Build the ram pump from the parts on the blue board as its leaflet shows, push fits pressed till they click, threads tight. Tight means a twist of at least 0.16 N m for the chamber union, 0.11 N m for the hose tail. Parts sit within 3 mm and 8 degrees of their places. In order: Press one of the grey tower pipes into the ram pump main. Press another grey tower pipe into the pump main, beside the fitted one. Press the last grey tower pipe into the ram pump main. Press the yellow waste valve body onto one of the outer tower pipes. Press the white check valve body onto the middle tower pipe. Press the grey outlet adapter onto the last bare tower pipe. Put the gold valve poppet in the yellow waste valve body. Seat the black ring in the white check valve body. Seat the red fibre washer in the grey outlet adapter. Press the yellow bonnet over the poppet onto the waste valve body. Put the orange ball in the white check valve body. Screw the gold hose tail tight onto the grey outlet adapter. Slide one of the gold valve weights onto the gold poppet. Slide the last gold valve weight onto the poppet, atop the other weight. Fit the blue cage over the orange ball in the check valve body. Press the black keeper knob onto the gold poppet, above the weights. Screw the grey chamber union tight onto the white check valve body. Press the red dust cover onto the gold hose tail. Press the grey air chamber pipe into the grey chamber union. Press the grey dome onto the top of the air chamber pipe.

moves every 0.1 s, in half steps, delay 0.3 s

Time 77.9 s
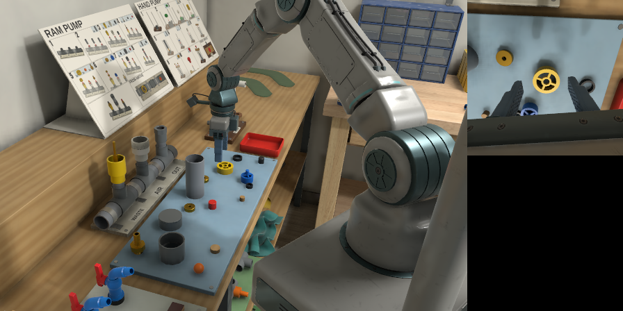C528 R497648521500600500518500598065e536529470

hold
hold
R498514498
R498530498
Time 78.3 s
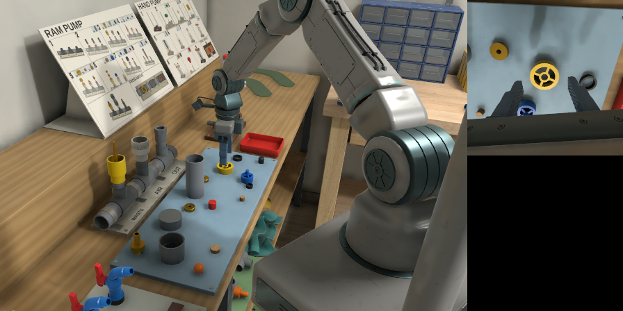C528 R498649521500600500518500598065e537529470

R498542500
R500540500
R500534500
R500524500
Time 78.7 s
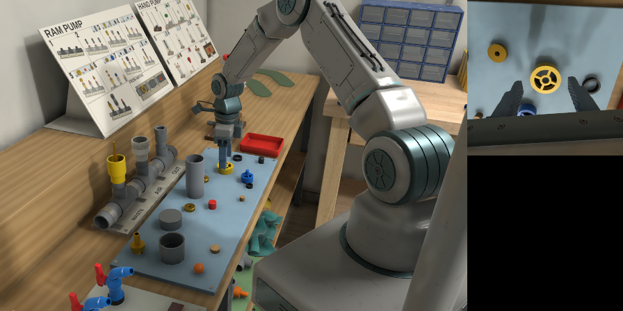C528 R498654521500600500517500598065e536533472

hold
hold
R500500500
R500500500500500500460
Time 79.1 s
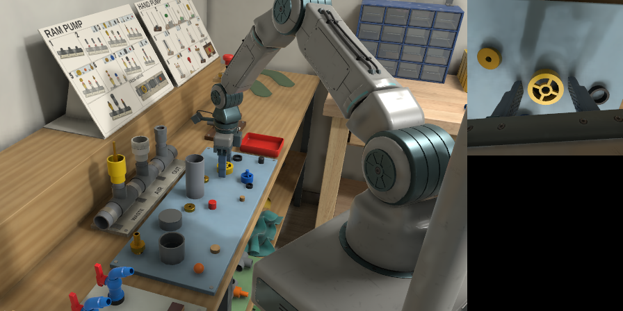C528 R498659521500600500517500598065e535536473

R500500500500500500460
R500500500500500500460
R500500500500500500490
R500500500500500500490
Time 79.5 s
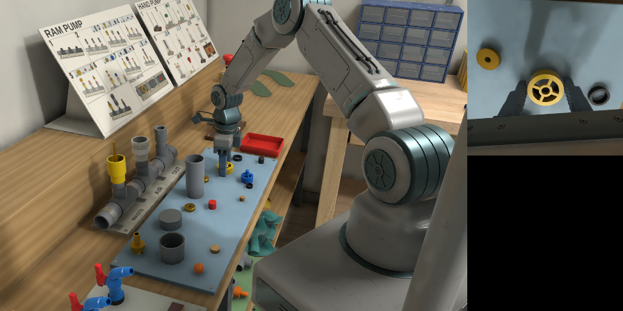C528 R498659521500600500517500598047e535536473

R500500500500500500490
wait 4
R500478500500498500500
R498452498
R493422495500494500500
R486408487498492500500
R474400477498490500500
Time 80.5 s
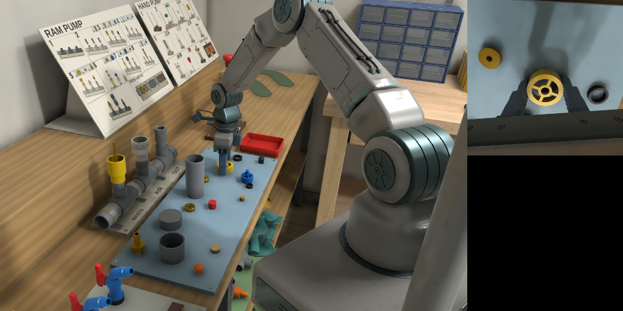C528 R498655521500600500517500599047e536533472

R462404466500490500500
R445416455500488500500
R437428447500488500500
R428442441498490500500
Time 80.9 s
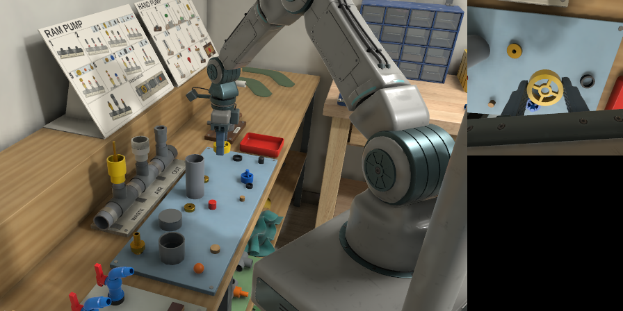C528 R493636517500600500510500599047e537521465

R424452437500490500500
R421460434500490500500
R421462434500490500500
R419462434500490500500
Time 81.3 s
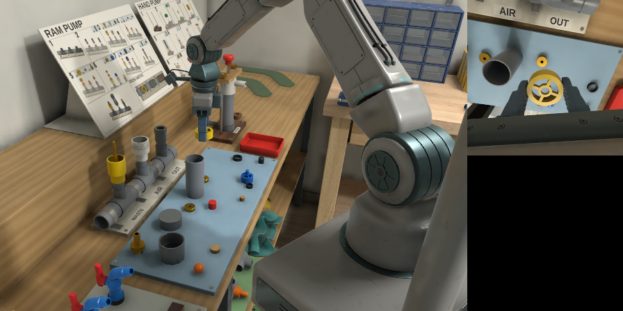C528 R479624505500600500503500600047e533515456

R419462434500490500500
R419462434500490500500
R421464434498488500500
R421464434500488500500
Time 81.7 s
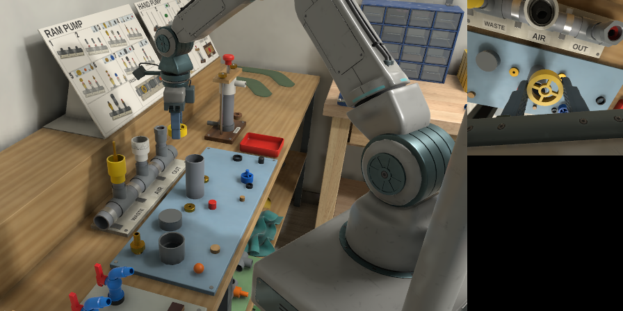C528 R463616492500600500496500600047e526513449

R419466434500490500500
R419470434500490500500
R424482439500490500500
R443502455500492502500
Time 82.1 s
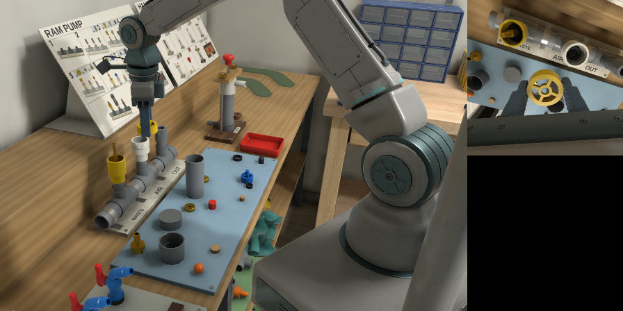C528 R447608478500600500488500599047e519513443

R465518471
R486516489
R496506497
hold
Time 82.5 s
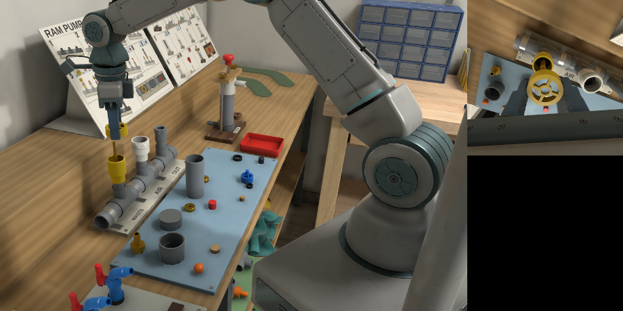C528 R435608468500600500482500598047e512517439

hold
hold
R502512500
R504524501
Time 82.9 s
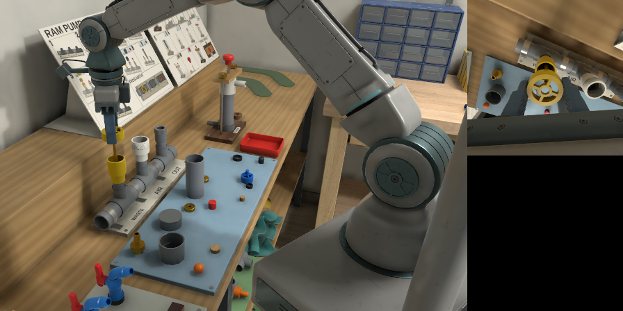C528 R434609468500600500483500598047e512517439

R504530501
R500528502
R500526500
R500526500
R500526500
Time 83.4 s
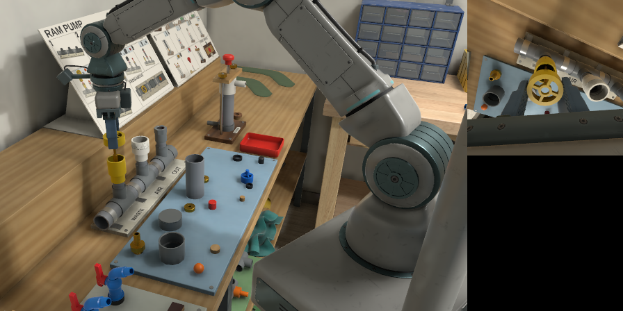C528 R435613468500600500483500598047e511519440

R500526500
R500526500
R500526500
R500526500
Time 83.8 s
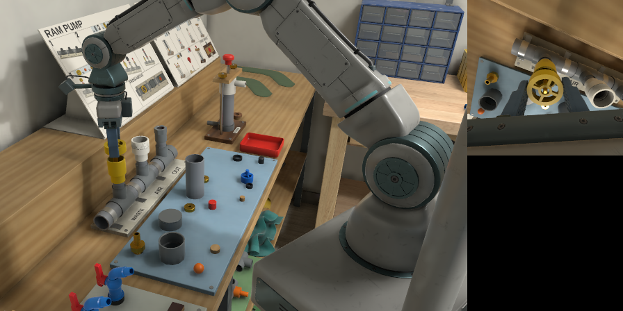C528 R435618468500600499483500598047e509521441

R500526500
R502530500
R502534500
R502534500
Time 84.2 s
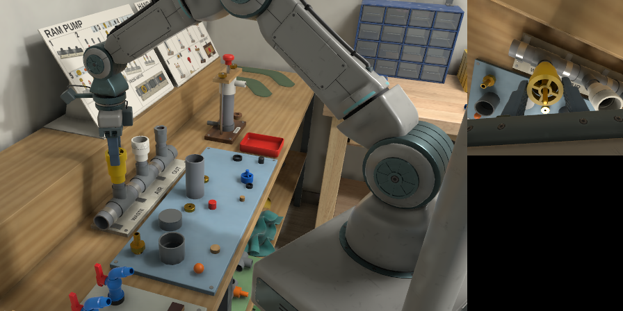C528 R435623468499600499483500598047e508523442

R502542500
hold
R502542500
hold
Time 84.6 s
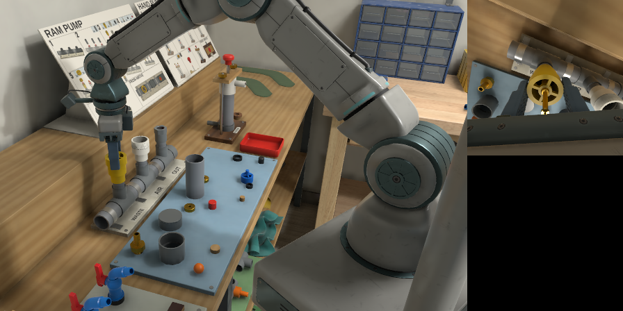C528 R434625468499600500483500598048e507524442

hold
R502514500
R502498500
R502494500
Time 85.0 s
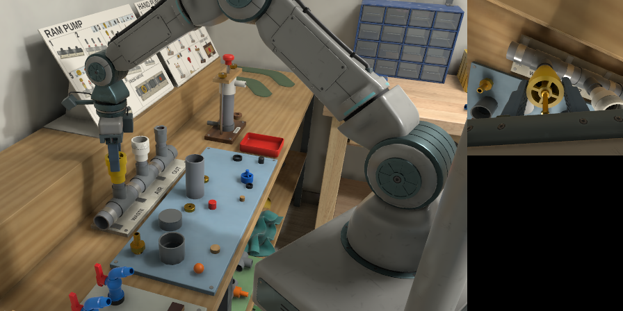C528 R434626468499600500483500598047e507524442

hold
hold
R502494500500498498515
hold
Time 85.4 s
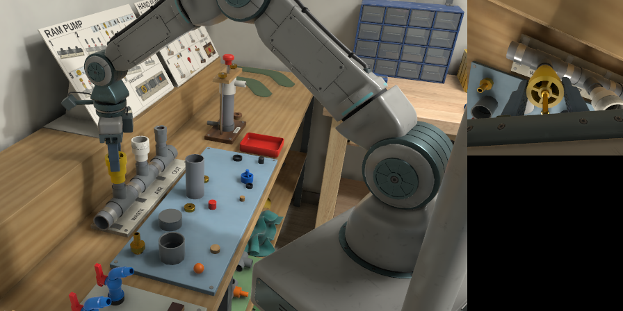C528 R434626468499600500483500599047e508524442

hold
hold
R500488498
R502464498
R505434495
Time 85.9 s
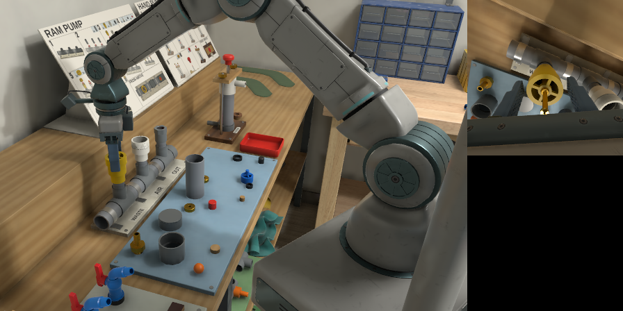C528 R435625468500600500482500598062e507524442

R512410490
R528408473498500500492
R548428452
R563472437500502500491
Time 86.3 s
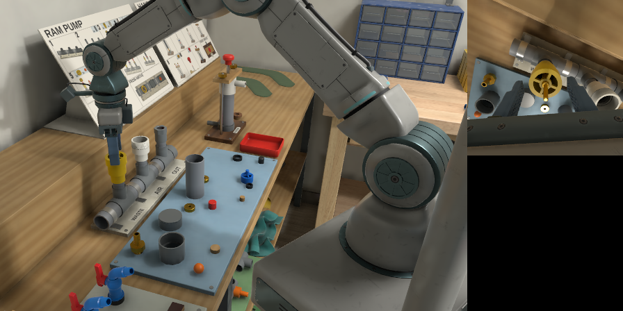C528 R435617467500600500482500598062e511518439

R568518429
R568552429500500498493
R568568433
R567570435498500500497
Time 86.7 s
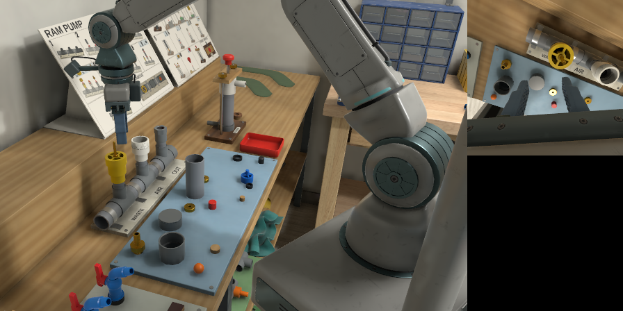C528 R445605457499600500483500598048e521505432

R566570433
R566570433
R565570435
R565570435
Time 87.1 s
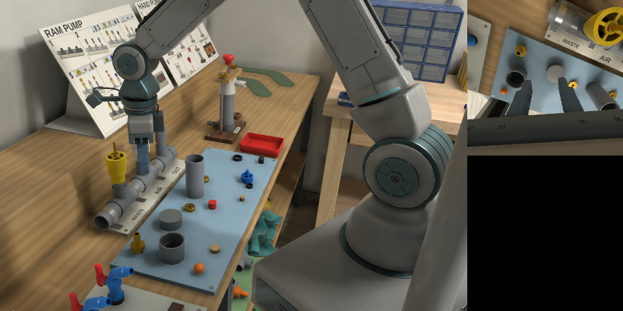C528 R459619444500600500483500598038e524502428

R566570433
R563568435
R563566437
R556558443
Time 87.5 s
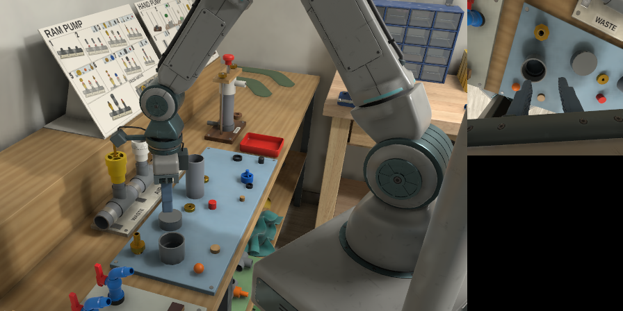C528 R473633431500600499483501598038e521502424

R543546455
R525528474
R512512490
hold
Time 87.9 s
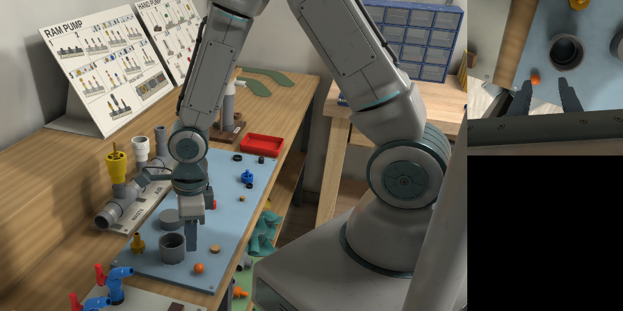C528 R485646419500600499483501598038e514504418

hold
R500500500
R500504500
R502524500
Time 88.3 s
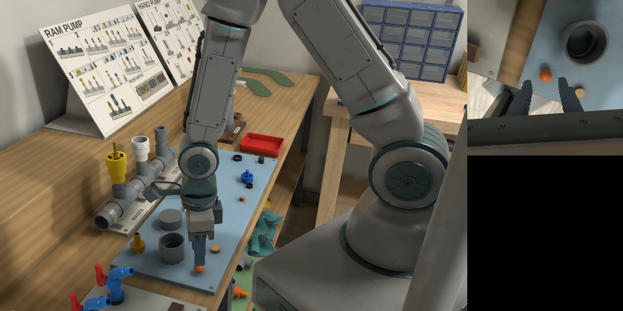C528 R487648416500600499483501598038e513505417

R502542500
R502548500
R500540500
R500522500
R498508500
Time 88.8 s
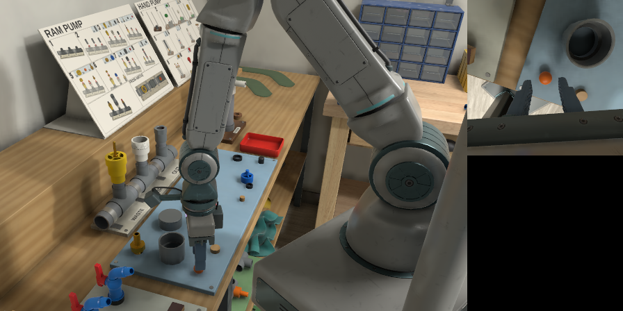C528 R487654416500600499483501598038e507510416

hold
R502500500500500500462
hold
hold
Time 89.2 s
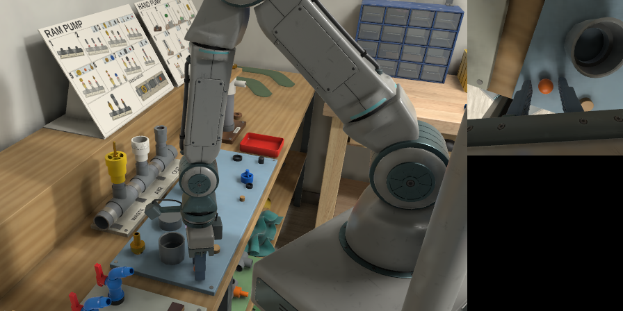C528 R487658416500600499483501598038e505513416

hold
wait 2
R497476504
R494452509500502500500
R484428530500504500500
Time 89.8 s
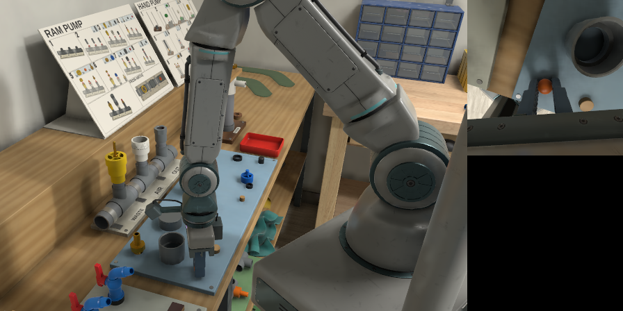C528 R487658416500600499483501598019e505512416

R474422552500506500500
R462426574500506500500
R455440585500506500500
R450452592500506500500
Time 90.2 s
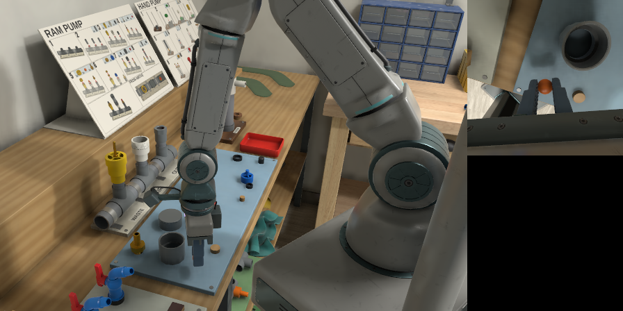C528 R485647420500600500484500599019e516504420

R447460596500506500500
R449464598500506500500
R447464598500506500500
R447464598500506500500
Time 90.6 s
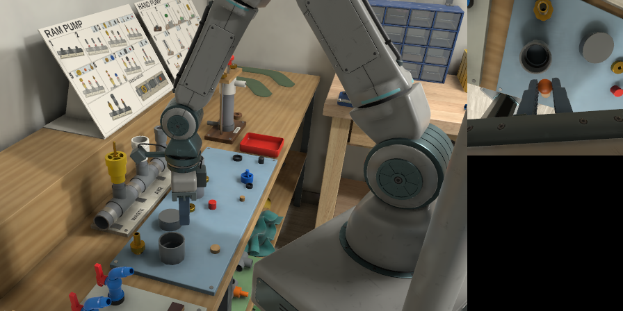C528 R475636437500600499489501599019e523503430

R447464598502506500500
R449464596502508500500
R447464596500508500500
R449464598500506500500
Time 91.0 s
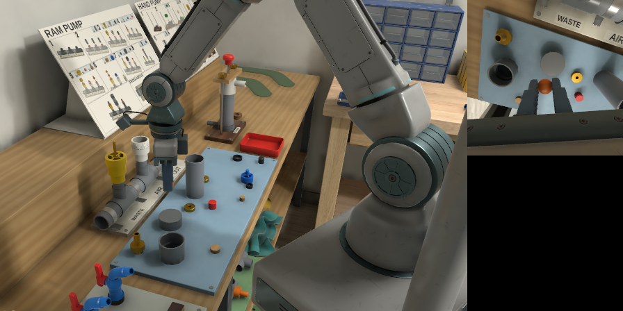C528 R464628457500600499493501600019e523507438

R449466598500506500500
R449468596502506500500
R450472590502506500500
R460486574
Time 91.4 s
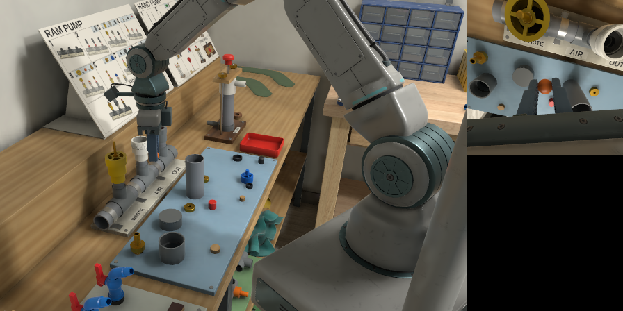C528 R454621477501600499497501600019e519515445

R472498552500504502500
R487504526
hold
R500500500502500500500
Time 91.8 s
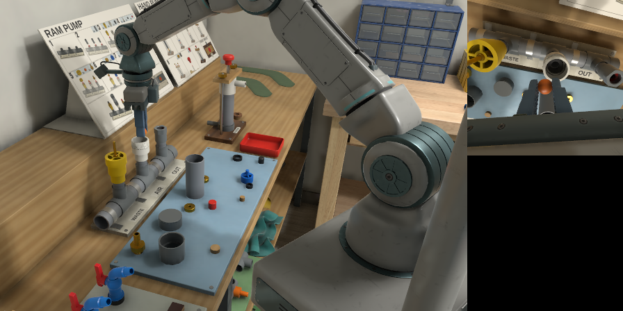C528 R444617493501600499501501600019e514526452

hold
hold
R498512500
R498524500
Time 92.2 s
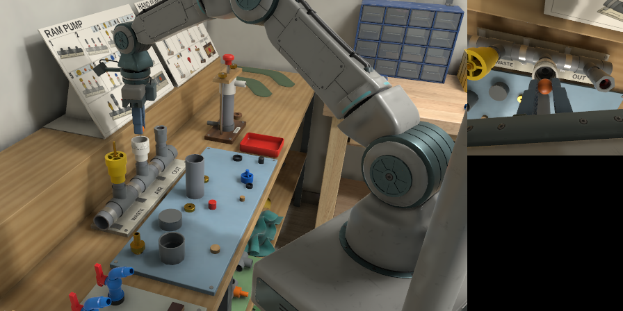C528 R443617495500600499502501600019e514527452

R498526500
R500518500
R500514500
R500512500
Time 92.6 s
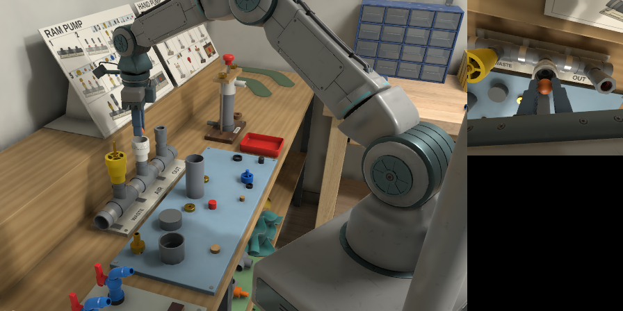C528 R443620495500600500502500600019e513528453

R500508500
R502502498500500500515
hold
R500500500
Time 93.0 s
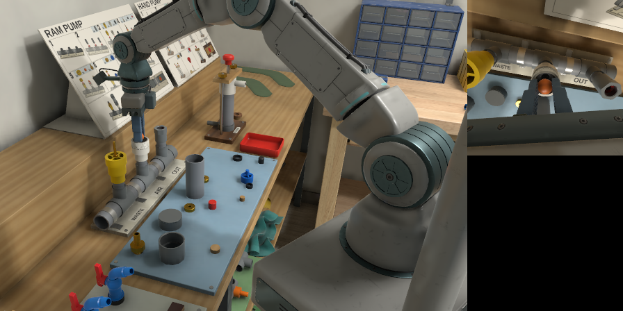C528 R443623495500600500502500600019e512529453

hold
hold
hold
R501476496
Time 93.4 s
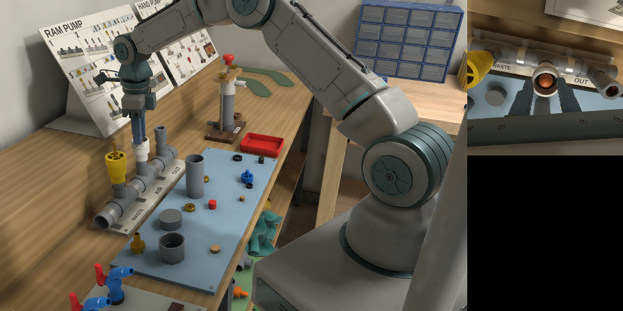C528 R443623495500600500502500600034e512529453

R503456484
R507450452
R512466417500498500506
R512490394
R513512388500498500505
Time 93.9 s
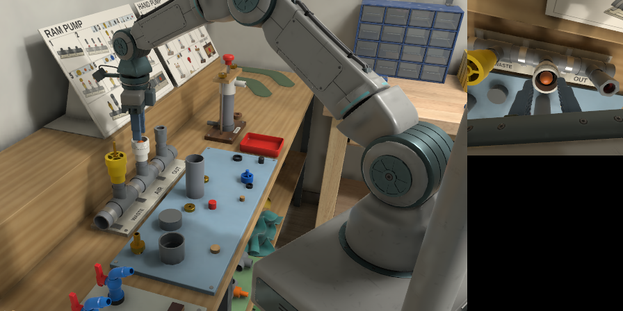C528 R443618493500600500502500600034e514524450

R515530389
R517536391
R517536391
R515536391
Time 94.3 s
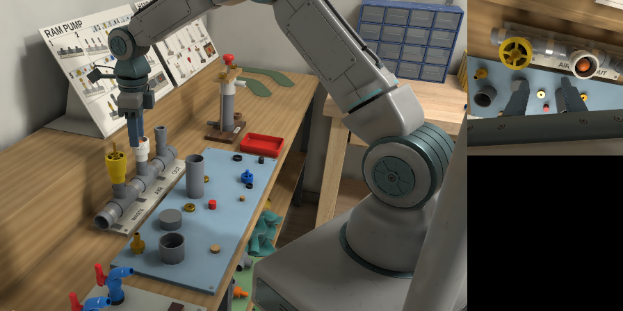C528 R446617472500600500501500600045e517513440

R515540391
R514546395498498500503
R513558409
R510568425
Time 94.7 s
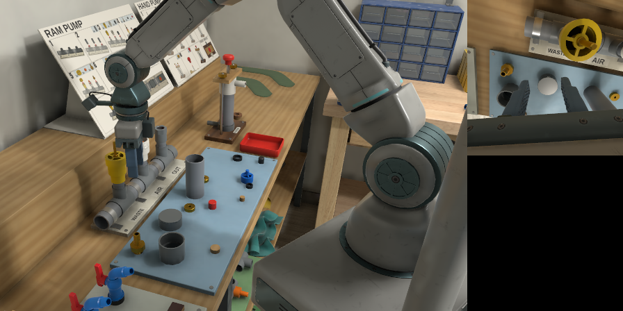C528 R450624450500600500501500600045e515509431

R507566451
R503552474
R501530492
hold
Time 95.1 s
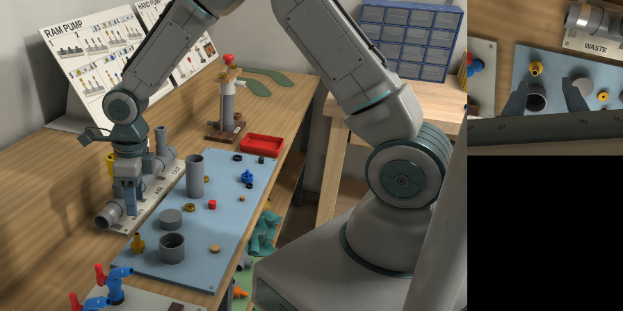C528 R452636433500600500500500600048e509512426

hold
hold
hold
R502518502
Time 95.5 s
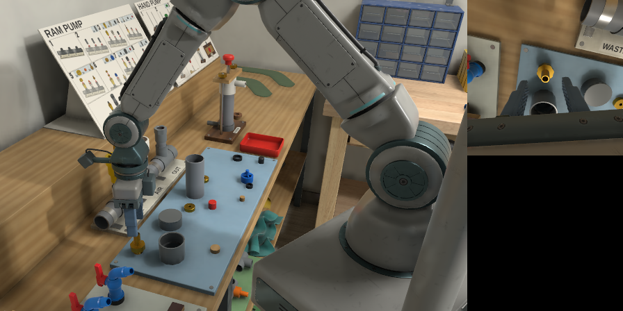C528 R453642431500600499500501600048e507514426

R502540500
R502554500
R500554500
R500546500
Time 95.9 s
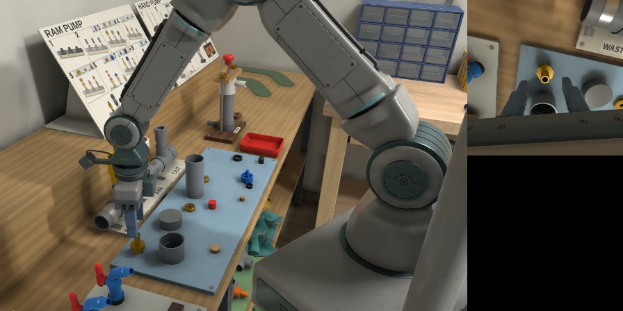C528 R453646431500600499500501600048e505516426

R500534500
R500518500
hold
hold
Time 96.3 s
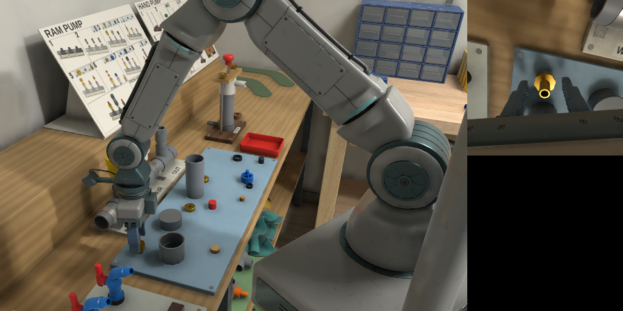C528 R453655431500600499500501600048e500522427

R500500500500500500460
R500500500500500500460
R500500500500500500463
hold
